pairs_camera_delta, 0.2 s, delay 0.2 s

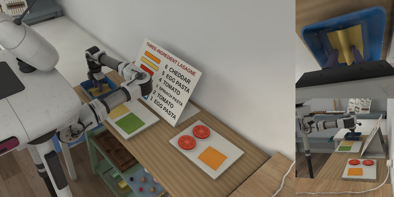R -280 -62 1563, 0 75 66, 60 53 -60, 42. Camera 1848, 0 -76 -65

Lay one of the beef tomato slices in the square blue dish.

position x=+10 y=-40 z=-48 rotation rx=+0.2 ry=+0.0 rz=+0.1 grip=+40
